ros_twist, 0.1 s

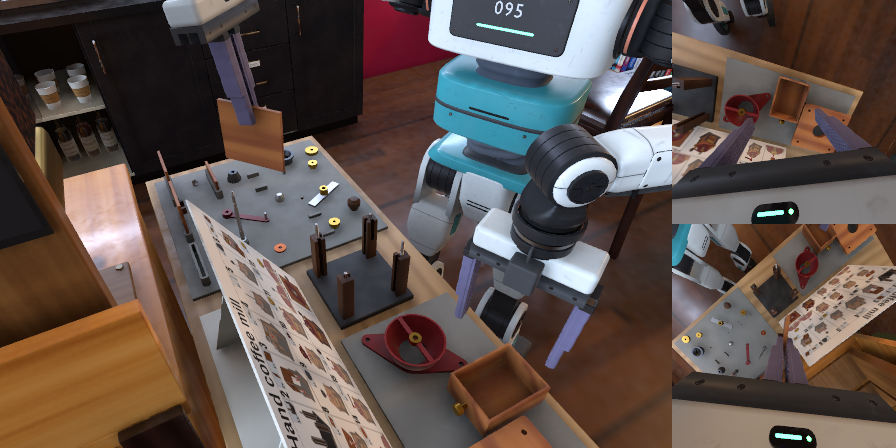R 564 -195 1155, -5 15 -99, 95 31 0, 5. L 533 220 956, 0 0 -100, 0 100 0, 113. Base. Camera 933 272 1455, -57 -48 -66, -62 78 -3

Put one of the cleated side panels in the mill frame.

right_twist: {linear: {x: -0.067, y: 0.155, z: 0.001}, angular: {x: 0.00, y: 0.02, z: 0.72}}
right_gripper: {position: 0.000}
left_twist: {linear: {x: 0.000, y: 0.000, z: 0.000}, angular: {x: 0.00, y: 0.00, z: 0.00}}
left_gripper: {position: 0.113}
cmd_vel: {linear: {x: 0.000, y: 0.000}, angular: {z: 0.00}}
